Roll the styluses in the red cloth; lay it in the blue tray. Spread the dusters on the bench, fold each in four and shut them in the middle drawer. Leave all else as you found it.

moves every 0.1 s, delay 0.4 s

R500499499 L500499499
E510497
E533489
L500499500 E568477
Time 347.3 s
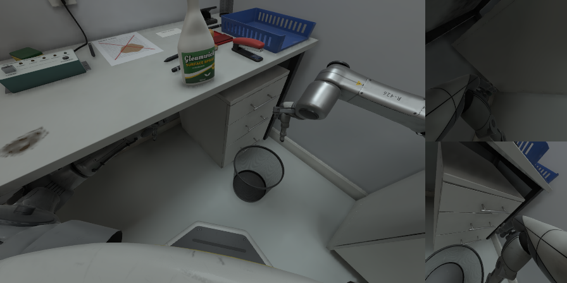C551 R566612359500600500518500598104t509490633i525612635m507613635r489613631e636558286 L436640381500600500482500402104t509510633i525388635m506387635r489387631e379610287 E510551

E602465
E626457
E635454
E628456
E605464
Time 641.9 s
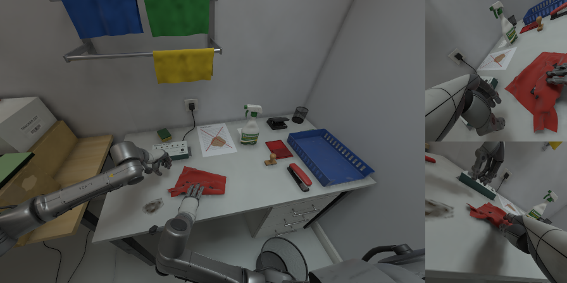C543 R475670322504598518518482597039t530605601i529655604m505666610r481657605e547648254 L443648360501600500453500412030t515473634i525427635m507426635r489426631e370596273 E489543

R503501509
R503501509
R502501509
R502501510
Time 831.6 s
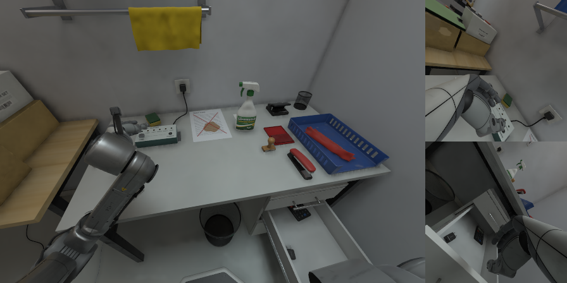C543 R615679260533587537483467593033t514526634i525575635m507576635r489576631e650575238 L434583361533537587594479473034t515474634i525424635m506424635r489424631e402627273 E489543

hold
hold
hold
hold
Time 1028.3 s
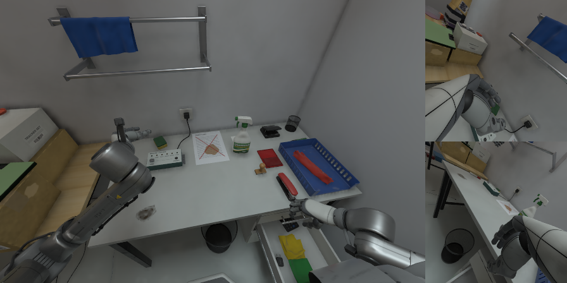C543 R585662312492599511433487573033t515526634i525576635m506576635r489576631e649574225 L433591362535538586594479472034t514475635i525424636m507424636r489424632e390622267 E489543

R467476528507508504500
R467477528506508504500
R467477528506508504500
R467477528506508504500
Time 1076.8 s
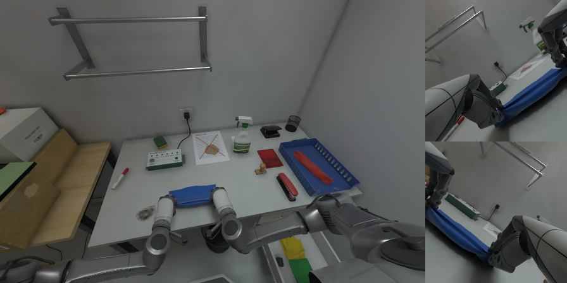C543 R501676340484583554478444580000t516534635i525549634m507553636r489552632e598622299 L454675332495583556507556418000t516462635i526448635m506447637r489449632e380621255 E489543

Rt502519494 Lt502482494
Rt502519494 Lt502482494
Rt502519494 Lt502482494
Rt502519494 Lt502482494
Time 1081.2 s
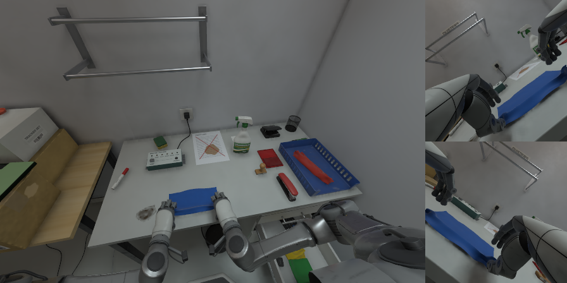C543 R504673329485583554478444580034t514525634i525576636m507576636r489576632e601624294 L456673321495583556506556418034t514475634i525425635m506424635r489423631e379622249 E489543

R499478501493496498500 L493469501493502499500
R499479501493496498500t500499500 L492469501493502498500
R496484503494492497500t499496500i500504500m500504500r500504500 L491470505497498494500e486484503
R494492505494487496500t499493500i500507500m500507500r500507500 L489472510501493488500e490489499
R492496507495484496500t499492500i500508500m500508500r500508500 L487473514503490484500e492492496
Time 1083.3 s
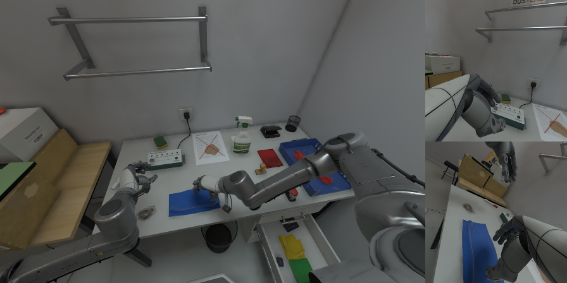C543 R490663337484598509412482544057t513514634i525587636m507587636r489588632e600582328 L438624342533567567574526438034t514475634i525425635m506424635r489423631e367611247 E489543

R488505501499484495500 L496469517503490484500e515506520
R488505502499484495500 L496469517503489484500e517505523
R488506501498483496500 L496470517503489485500e520506524
R487506501499483496500 L497470517503489485500e529515522
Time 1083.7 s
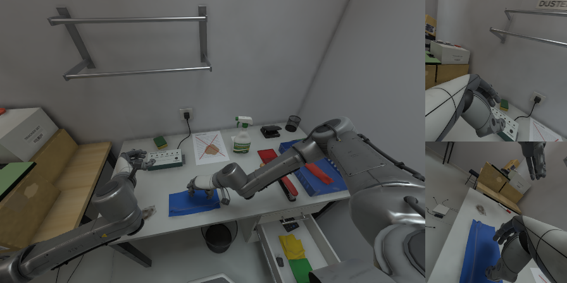C543 R485666337489599504403488522057t513514634i525587636m507587636r489588632e590575335 L437611349537556574586510450034t514475634i525425635m506424635r489423631e371613253 E489543

R488505501499485495500 L497472515503490486500e532516521
R493502501499490497500 L499482509503494491500
R498500500500496499500 L500492503502497496500
hold
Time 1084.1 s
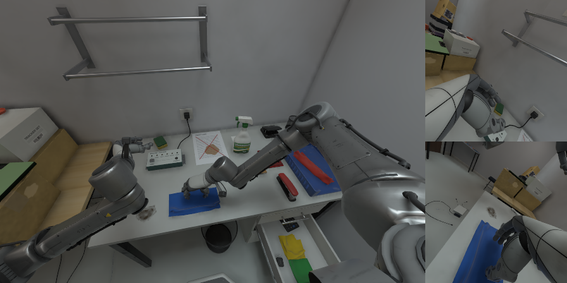C543 R480669338495600501400495498057t513514634i525587636m507587636r489588632e577567341 L435599357537544582593491463034t514475634i525425635m506424635r489423631e378615261 E489543

hold
hold
L500500499
L500500499
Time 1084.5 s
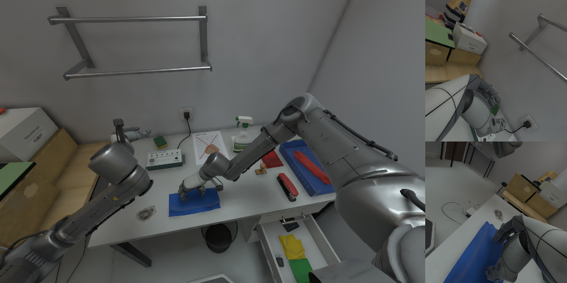C543 R477671338499600499401498483057t513514634i525587636m507587636r489588632e567562343 L434591361535537586593479471034t514475634i525425635m506424635r489423631e387619267 E489543

L500500499
hold
hold
hold
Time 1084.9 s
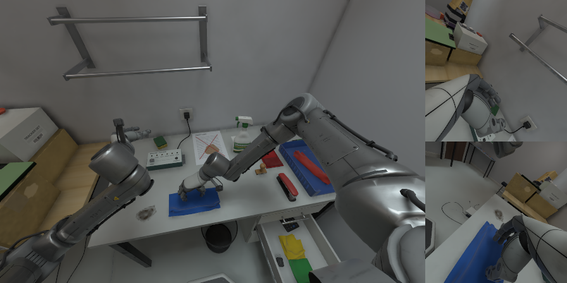C543 R477671338499600500401499484057t513514634i525587636m507587636r489588632e566563344 L434591361535536587594479472034t514475634i525425635m506424635r489423631e387619267 E489543

R501506499
R501512499
R501516499500499500500
R501515500
R501516500500499500500
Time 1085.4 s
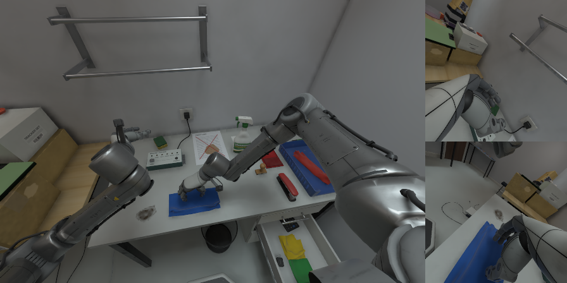C543 R477671338499600500401499484057t513514634i525587636m507587636r489588632e566563344 L434591362534536587594479472034t514475634i525425635m506424635r489423631e387620267 E489543

R501515499
R500509498
hold
hold
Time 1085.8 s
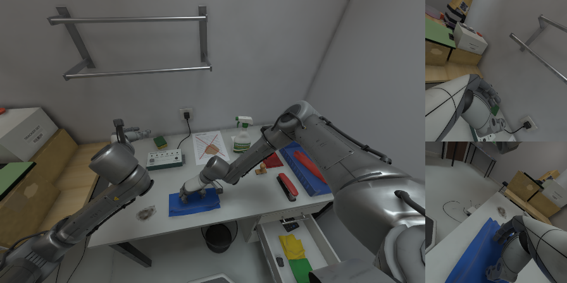C543 R478678339499600499402499483057t513514634i525587636m507587636r489588632e566568343 L434591361534536587594479472034t514475634i525425635m506424635r489423631e387620267 E489543

R501499499
hold
hold
hold
R501499499
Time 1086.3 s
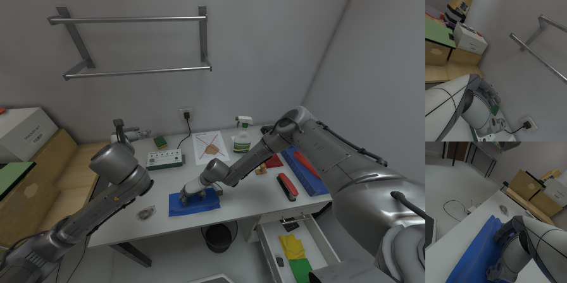C543 R478681339499600499402499482057t513514634i525587636m507587636r489588632e565572342 L434591362534536587594479472034t514475634i525425635m506424635r489423631e387620267 E489543

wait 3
R501500499
R501501499
hold
R500502499
hold
R501502499
Rm500501500
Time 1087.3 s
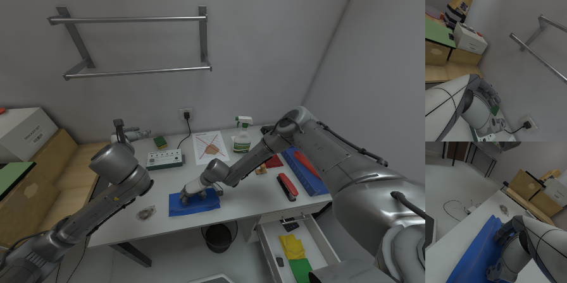C543 R478681338499600499402499482057t513514634i525587636m507588636r489588632e566572342 L434591362534536587594479472034t514475634i525425635m506424635r489423631e387620267 E489543

R501503500
Ri500501500
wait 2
Rt500502500i500499500m500499500r500498500
Rt501505500i500495500m500495500r500495500
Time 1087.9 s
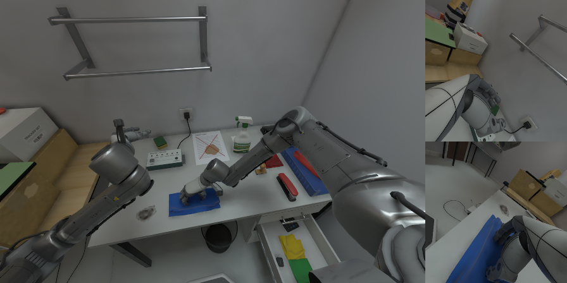C543 R478681339499600499402499482057t513514634i525587636m507587635r489588632e565572342 L434591362534536587594479472034t514475634i525425635m506424635r489423631e387620267 E489543

R501502499r500495500
Ri500495500m500495500r500495500
Rt501505500i500495500m500495500r500494500
Ri500495500m500495500r500494500
Rt501505500i500494500m500495500r500494500
Rt501505500i500494500m500495500r500494500
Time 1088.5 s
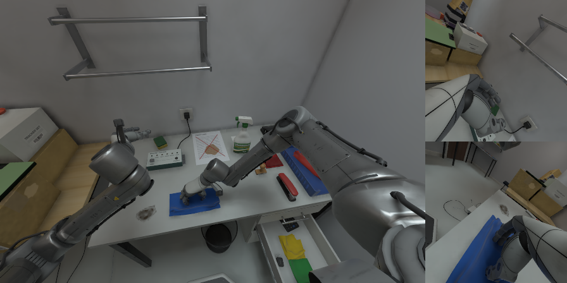C543 R478681339499600499402499482052t513515634i525584636m507584635r489583632e565572342 L433591362534536587594479472034t514475634i525425635m506424635r489423631e387620267 E489543

Rt501505500i500494500m500495500r500494500
Rt501505500i500494500m500495500r500494500
Rt501505500i500494500m500495500r500494500
Rt501506500i500494500m500495500r500494500
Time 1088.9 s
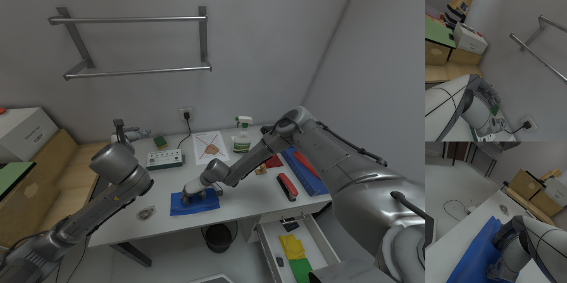C543 R478681339499600499402499482045t513517634i525578636m507578635r489576632e565572342 L434591362534536587594479472034t514475634i525425635m506424635r489423631e387620267 E489543

R501503499t501506500i500494499m500495500r500494500
Rt501506500i500493499m500495500r500494500
Rt501506500i500494500m500495500r500494500
R500502499t501507500m500495500r500494500
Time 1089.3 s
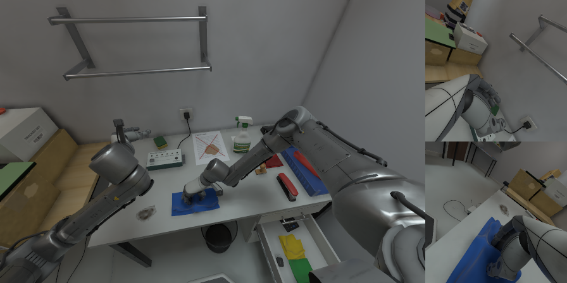C543 R478681339499600499402499482035t514520634i525572636m507572635r489568632e565572342 L434591362534536587594479472034t514475634i525425635m506424635r489423631e387620267 E489543

Rt501507500i500495500m500495500r500494500
Rt501507500i500494500m500495500r500494499
Rt501508500i500494500m500495500r500494499
Rt501508500i500494500m500495500
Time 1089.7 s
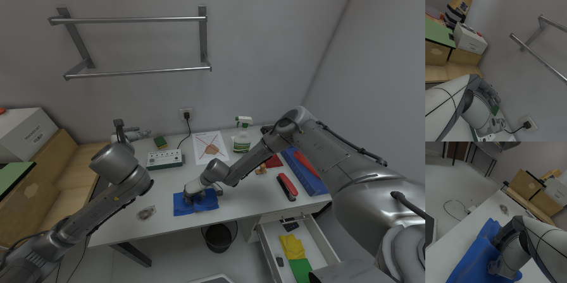C543 R478681339499600500402499482025t514524634i525565636m507566635r489560632e565572342 L433591362534536587594479472034t514475634i525425635m506424635r489423631e387620267 E489543

Rt501508500i500494500m500495500
Rt501509500i500494499m500495500
Rt501504499i500494499m500495500
Rt501506499i500497499
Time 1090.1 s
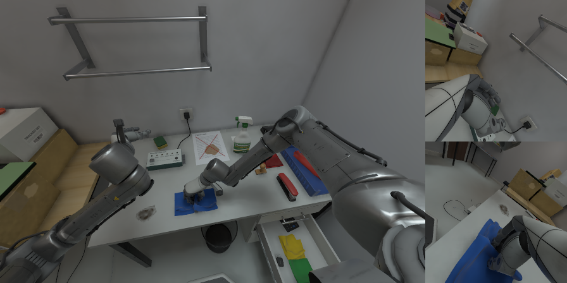C543 R478681339499600499402499482013t515530635i525559636m507560635r489553631e565572342 L433591362534536587594479472034t514475634i525425635m506424635r489423631e387620267 E489543

R501502499t502511498i499496499m499498499
R501502499t502516496i498495498m499498498
Rt502519495i498494498m499496498
Rt502517495i498493497
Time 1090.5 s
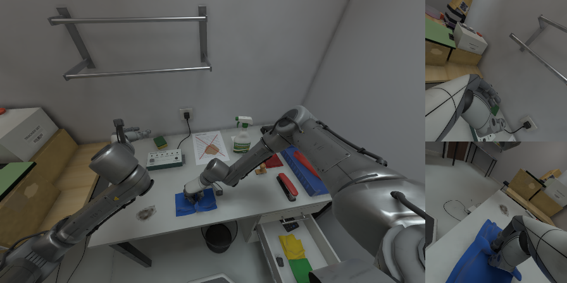C543 R478681339499600500402499482004t516533635i526553635m507555636r489552631e565571342 L433591362534536587594479472034t514475634i525425635m506424635r489423631e387620267 E489543

Rt502516495
Rt502516495
R501503499t502517495
Rt502517495
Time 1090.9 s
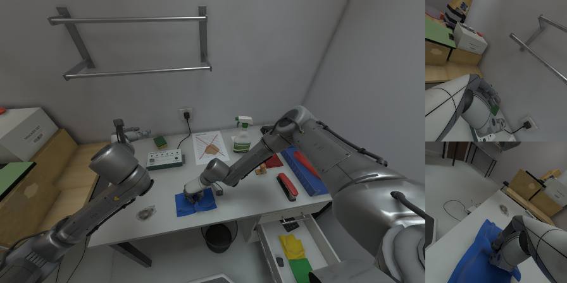C543 R478681339499600499402499482001t516536635i525552635m506555635r489552631e565572342 L433591362534536587594479472034t514475634i525425635m506424635r489423631e387620267 E489543

Rt502517495
R501502499t502517495
R501497499t502517495
R501492499t502517495
R501487499t502517495
R501485499t502517495
R500485499500499500500t502517495
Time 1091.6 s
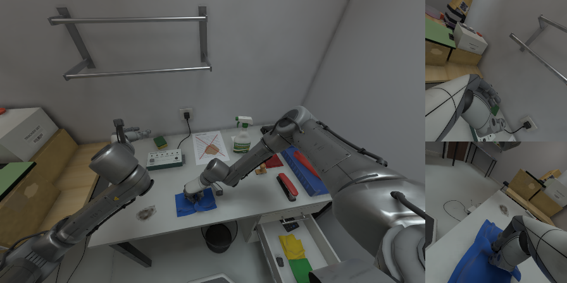C543 R478681339499600499402499482001t516536635i525551634m506554636r489552631e565572342 L434591362534536587594479472034t514475634i525425635m506424635r489423631e387620267 E489543

R500486500t502517495
R500485500t502517495
R501485499t502517495
R502483499t502517495
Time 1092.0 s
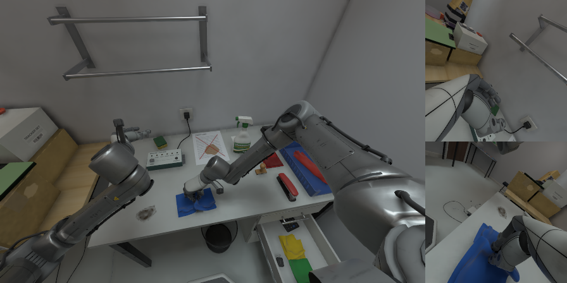C543 R478676338499600499402499482001t516536635i525551634m506554636r489552631e566568343 L434591361534536587594479472034t514475634i525425635m506424635r489423631e387620267 E489543

R504480499t502517495
R504479499t502517495
R504479498t502517495
R504479498t502517495
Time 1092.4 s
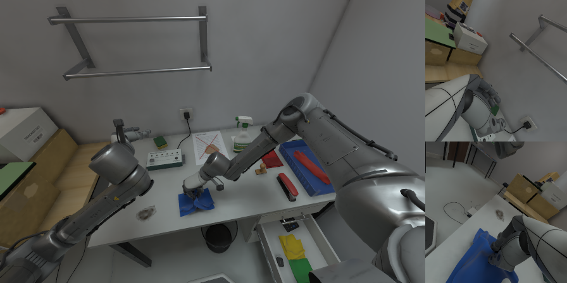C543 R478670339499600499402499481001t516536635i525551634m506554636r489552631e566562344 L434591361534536587594479472034t514475634i525425635m506424635r489423631e387620267 E489543

R504478499t502517495
R504478499t502517495
R505479498t502517495
R505479498t502517495
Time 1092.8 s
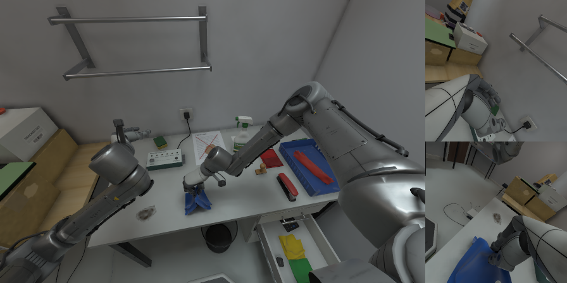C543 R479662338499600499402499481001t516536635i525551634m506554636r489552631e568555344 L434591361535536587594479472034t514475634i525425635m506424635r489423631e387620267 E489543

R504480498t502517495
R502487499t502517495
Rt502517495
Rt502517495
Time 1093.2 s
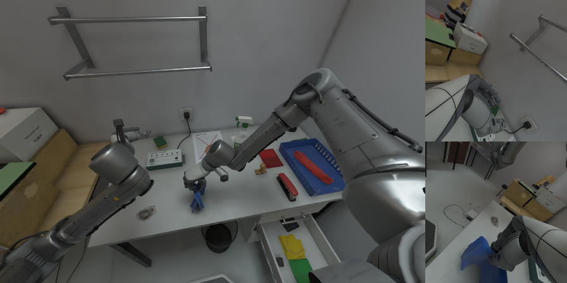C543 R481654338499600499402499481001t516536635i525551634m506554636r489552631e570546344 L434591362535536587594479472034t514475634i525425635m506424635r489423631e387620267 E489543

Rt502517495
Rt502517495
Rt502517495
Rt502517495
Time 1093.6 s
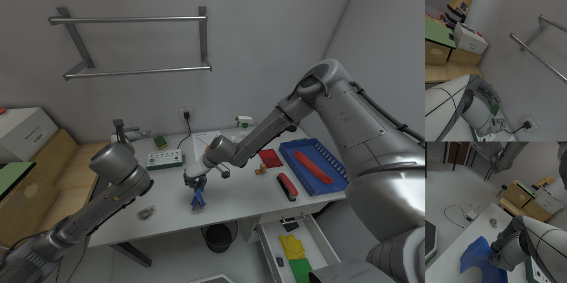C543 R482649338499600499402499481001t516536635i525551634m506554636r489552631e571541344 L434591362534536587594479472034t514475634i525425635m506424635r489423631e387620267 E489543

Rt502517495
Rt502517495
R501499499501500500500t502517495
Rt502517495
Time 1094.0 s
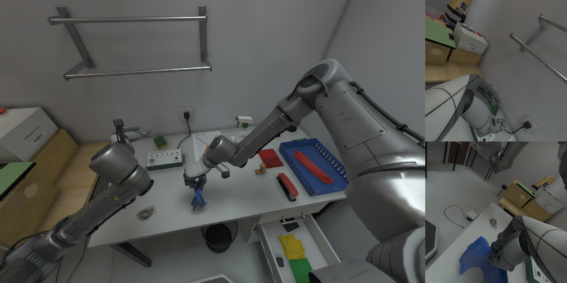C543 R482649338499600499402499481001t516536635i525551634m506554636r489552631e571541344 L434591361534536587594479472034t514475634i525425635m506424635r489423631e387620267 E489543

Rt502517495
Rt502517495
Rt502517495
Rt502517495
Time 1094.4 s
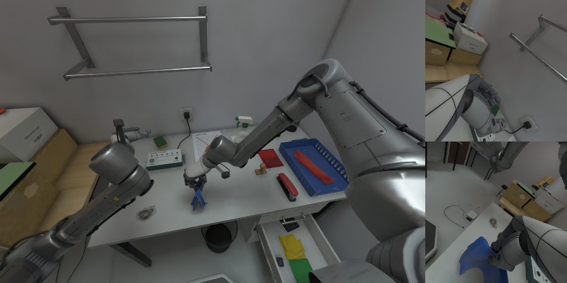C543 R482649338499600500402499481001t516536635i525551634m506554636r489552631e571541344 L434591361534536587594479472034t514475634i525425635m506424635r489423631e387620267 E489543

Rt502517495
Rt502517495
Rt502517495
Rt502517495
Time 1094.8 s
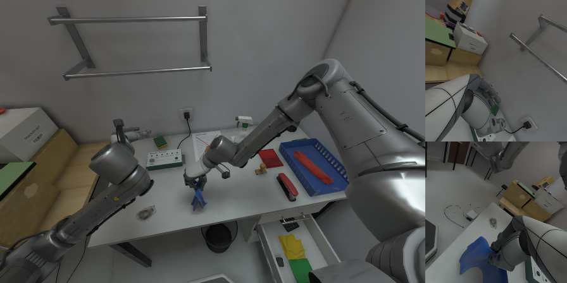C543 R482649338499600500402499481001t516536635i525551634m506554636r489552631e571541344 L434591362534536587594479472034t514475634i525425635m506424635r489423631e387620267 E489543

Rt502517495
R507499497t502517495
R521500492500500499500t502517495
R533500488500501499500t502517495
R538500487500501499500t502517495
R539501487500501499500t502517495
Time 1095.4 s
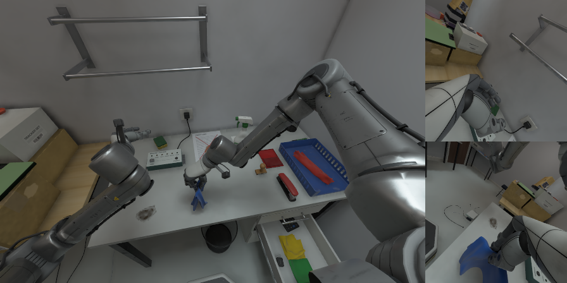C543 R482649338499600500402499481001t516536635i525551634m506554636r489552631e571541344 L434591361534536587594479472034t514475634i525425635m506424635r489423631e387620267 E489543

R538501488500500498500t502517495
R537501488500501498500t502517495
R537500488500501498500t502517495
R538501487500501498500t502517495
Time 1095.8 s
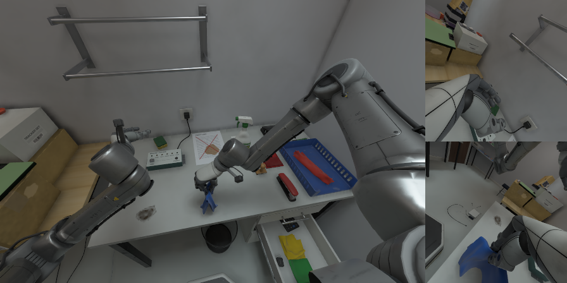C543 R495649334500600500402500483001t516536635i525551634m506554636r489552631e581540342 L434591361535536587593479472034t514475634i525425635m506424635r489423631e387620267 E489543

R538500487500500498500t502517495
R538501487500500498500t502517495
R537500488500501498500t502517495
R536501487500501498500t502517495
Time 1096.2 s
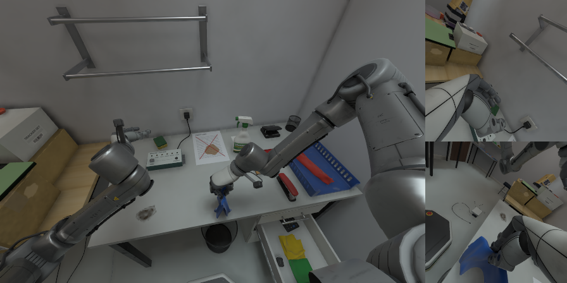C543 R510650329502600501401502484001t516536635i525551634m506554636r489552631e594539337 L433591362535536587593479472034t514475634i525425635m506424635r489423631e387620267 E489543

R535502484500501497500t502517495
R534504482500501497500t502517495
R533505482500502497500t502517495
R534505482499502497500t502517495
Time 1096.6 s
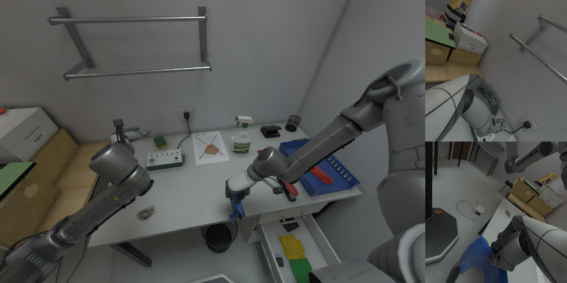C543 R526650325504600501401504485001t516536635i525551634m506554636r489552631e606537330 L433591362535536587594479472034t514475634i525425635m506424635r489423631e387620267 E489543

R534504482499502497500t502517495
R533504482500501497500t502517495
R532504482500501497500t502517495
R533505481500501497500t502517495e516499481
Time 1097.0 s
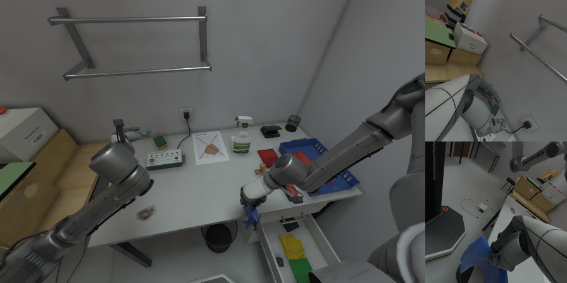C543 R540652318507600502401508487001t516536635i525551634m506554636r489552631e616536322 L433591362535536587594479472034t514475634i525425635m506424635r489423631e386620267 E489543

R534505481500502497500t502517495e517499479
R535505482500502496500t502517495e519499476
R534505482t502517495e518501473
R534507484499501497500t502517495e519501472
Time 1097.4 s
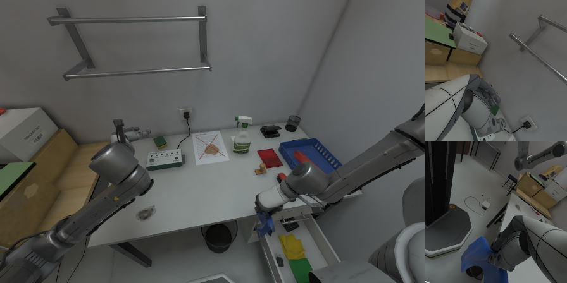C543 R554654311511599501401511489001t516536635i525551634m506554636r489552631e625534313 L433591362535536587594479472034t514475634i525425635m506424635r489423631e386620267 E489543

R533511486499501496500t502517495e517505475
R534514489500500496500t502517495e515510475
R534515490500499496500t502517495e514509476
R534516490500499496500t502517495e514510475
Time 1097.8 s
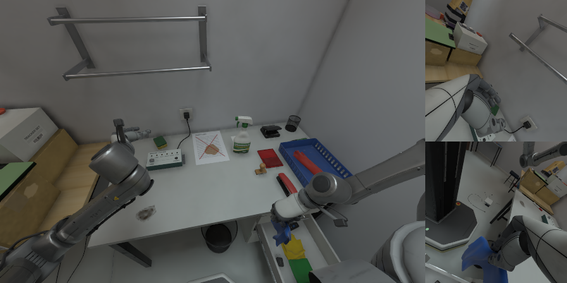C543 R568657304514599502401514491001t516536635i525551634m506554636r489552631e634534302 L433591362535536586594479472034t514475634i525425635m506424635r489423631e386620267 E489543

R533516490501499495500t502517495e511511478
R534515490501499495500t502517495e509509480
R534515491501499496500t502517495e507506484
R534515491500499496500t502517495e506504487
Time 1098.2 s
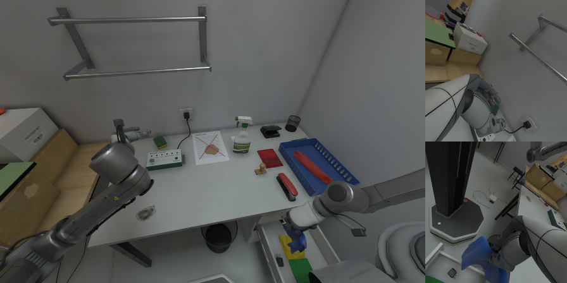C543 R582663299519598502402519491001t516536635i525551634m506554636r489552631e641537291 L433591362535536586594479472034t514475634i525425635m506424635r489423631e386620267 E489543

R533515490500499496500t502517495e505504489
R534516490501500496500t502517495e504505490
R534516490501500496500t502517495e504506490
R534516491501499496500t502517495
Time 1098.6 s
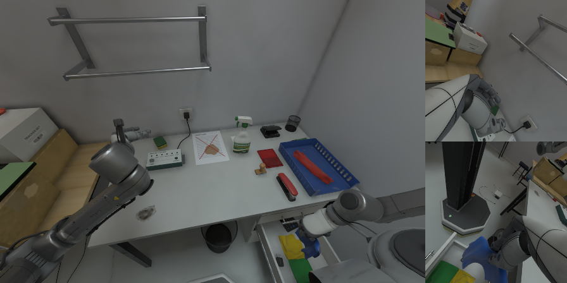C543 R596669296525597503404525490001t516536635i525551634m506554636r489552631e645540282 L433591362534536587594479472034t514475634i525425635m506424635r489423631e386620267 E489543

R534518493501499495500t502517495
R533520496501499495500t502517495
R533521497501499495500t502517495
R533520497501498495500t502517495
